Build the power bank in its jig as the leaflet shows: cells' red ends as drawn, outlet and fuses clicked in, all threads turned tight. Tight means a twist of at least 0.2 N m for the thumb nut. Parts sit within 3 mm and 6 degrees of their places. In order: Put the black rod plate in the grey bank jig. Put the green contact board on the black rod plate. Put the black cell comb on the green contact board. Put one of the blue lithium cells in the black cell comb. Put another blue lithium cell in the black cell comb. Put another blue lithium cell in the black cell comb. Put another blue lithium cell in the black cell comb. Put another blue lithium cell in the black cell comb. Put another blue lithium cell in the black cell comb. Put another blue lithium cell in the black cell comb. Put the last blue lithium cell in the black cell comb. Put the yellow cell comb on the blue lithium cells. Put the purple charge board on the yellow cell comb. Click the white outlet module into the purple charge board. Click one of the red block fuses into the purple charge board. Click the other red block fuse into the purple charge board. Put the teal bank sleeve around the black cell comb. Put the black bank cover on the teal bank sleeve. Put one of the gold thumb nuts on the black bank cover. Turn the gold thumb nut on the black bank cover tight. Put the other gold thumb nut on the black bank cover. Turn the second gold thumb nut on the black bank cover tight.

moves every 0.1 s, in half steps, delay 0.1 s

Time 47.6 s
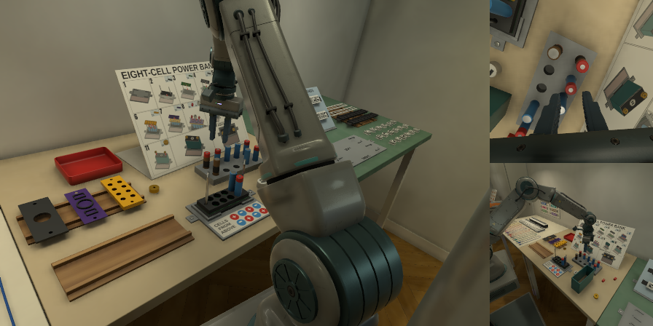C529 R492598459500600500404500529028e496504378

R500552500
R500544500
R500526500
hold
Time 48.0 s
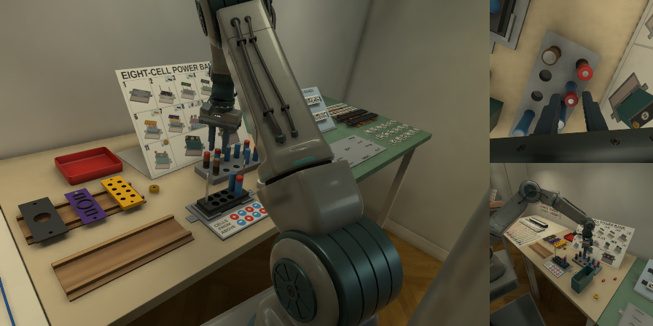C529 R492608458501600499404501529028e495507381

hold
R500498500500500500472
hold
hold
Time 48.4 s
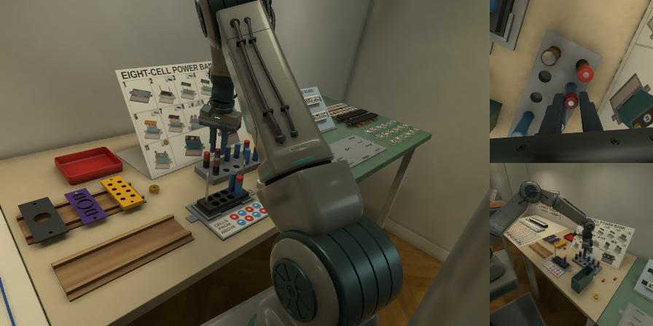C529 R492608459501600500404501529018e495507381

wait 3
R500480500
R500456498
R502428496500502500500
R503416488500504500500
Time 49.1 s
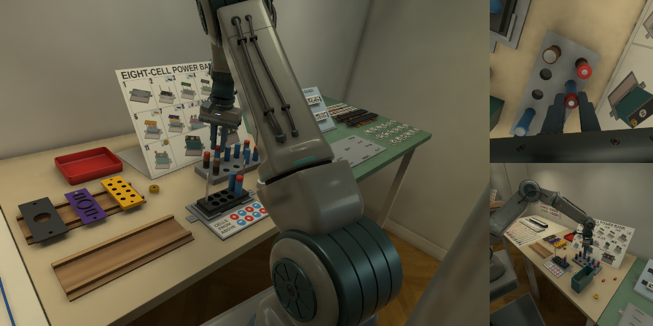C529 R492604459500600500404501529017e496506380

R508418465500514500500
R514436436500524500500
R518460416500530500500
R519482408498534500500
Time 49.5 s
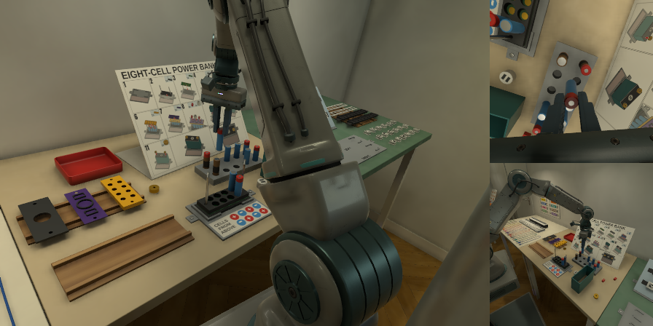C529 R494589452500600500408500538017e498496370

R519494406498536500500
R519496406498536500500
R521494407498534500500
R520496416498532500500
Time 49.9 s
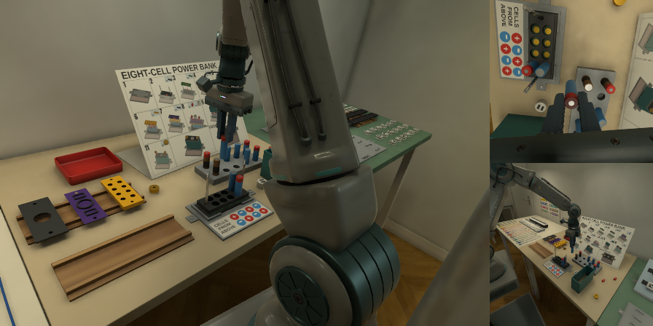C529 R497586432500600500420500560017e501485355

R514506438500524500500e513478454
R508514463500514500500
R503512486
hold
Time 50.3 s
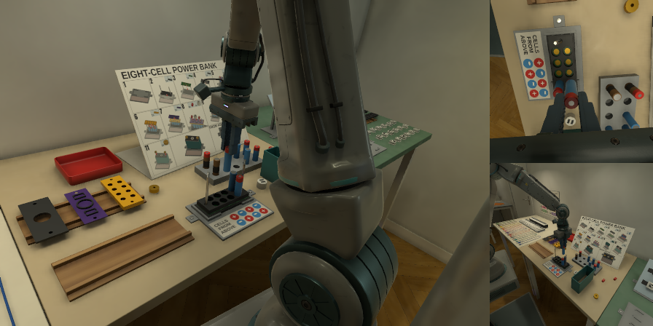C529 R500587419500600500431500573017e505480345

R500500500
hold
R500504500
R500518500500500498500
R498534500
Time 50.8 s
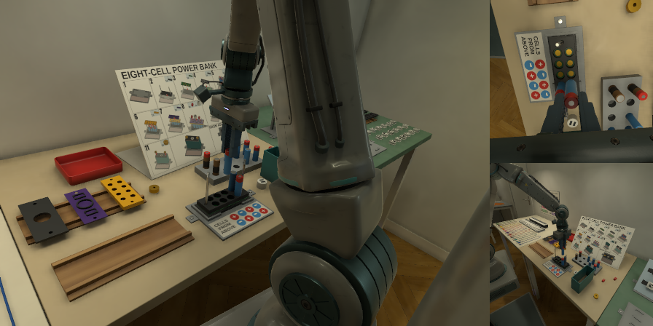C529 R500588419500600500432500573017e505480345

R498550500
R500556500502500500500
R502546500
R500530500
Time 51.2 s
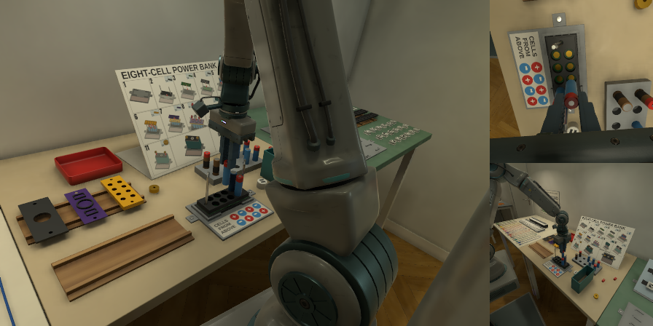C529 R500597419501600500432501573017e501483350

R502520500
R500518500
R500520500
R500520500
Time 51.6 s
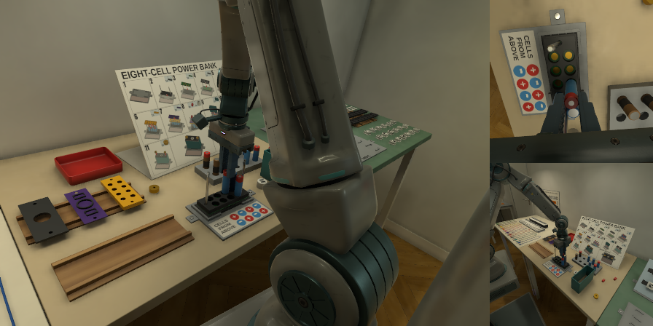C529 R500602418501600500432500573017e499485352

hold
hold
hold
R500500500
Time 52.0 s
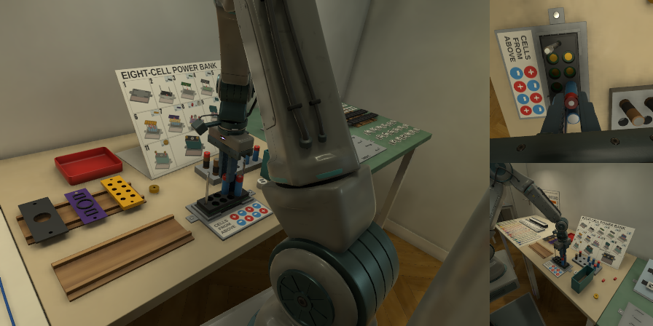C529 R500605418501600500432500573017e499486354

R500500500500500500510
R500500500500500500506
hold
hold
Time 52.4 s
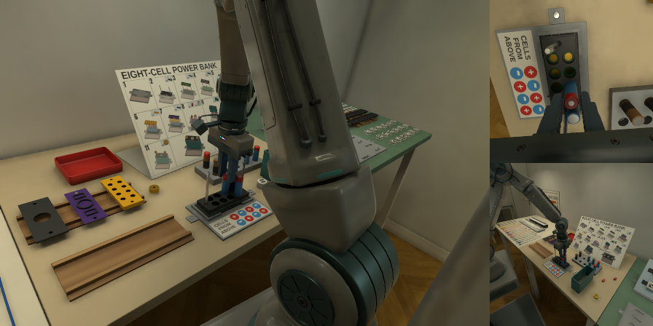C529 R500605418501600501432500573023e499486354

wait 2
R500478500
R500456500
R503440506500498500500
R506440516500494500500
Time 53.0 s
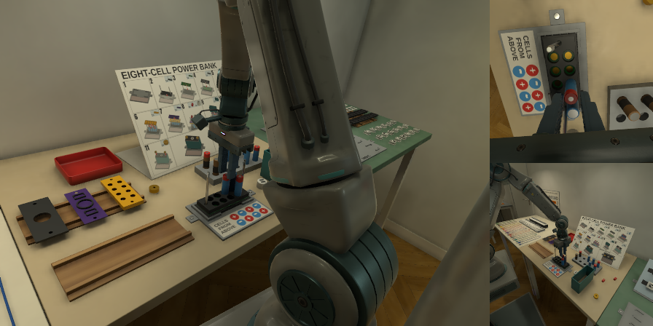C529 R500601419501600501432500573023e500484352

R515452545500486500500
R522466574500478500505
R528476596498470500500
R531480603498468500500
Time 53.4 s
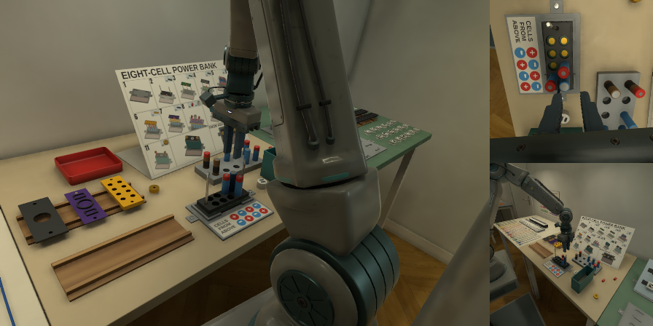C529 R503590427500600501425500566025e503484353

R533492603500466500500
R530510601500466500500
R528532594500466500500
R525546584500470500500
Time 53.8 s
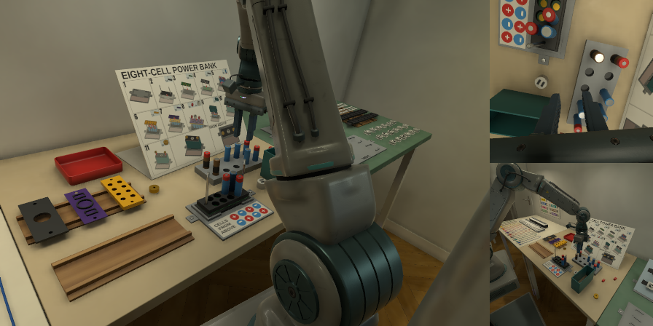C529 R509589448500600499412501547028e504492369

R518546562500476500500
R512536543502482500500
R506518521
hold
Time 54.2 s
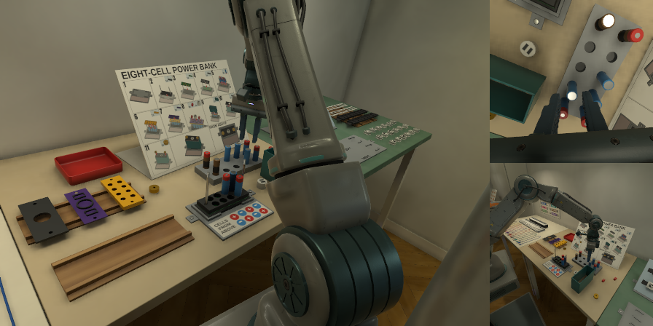C529 R514597462501600499405501530028e506503382

hold
R500500500500500500500
R500500500
R500504500
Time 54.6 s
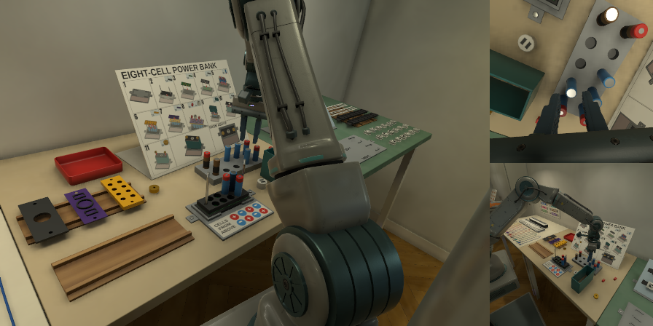C529 R514598463501600500404501529028e506504383

R500520500
R502540500
R502550500
R500544500
